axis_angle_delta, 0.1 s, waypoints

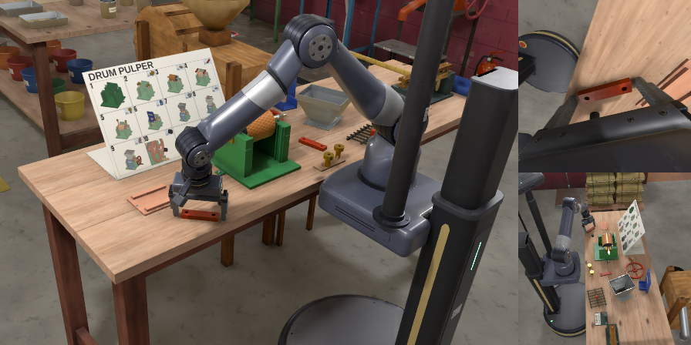R 280 472 17, 18 -20 -96, 73 68 0, 110. Base. Camera -574 1117 775, 61 -60 -51, -68 -74 6

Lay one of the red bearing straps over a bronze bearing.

position: 0.0 0.0 0.0; gripper: 7.0
base: 0.0 -0.1 0.0
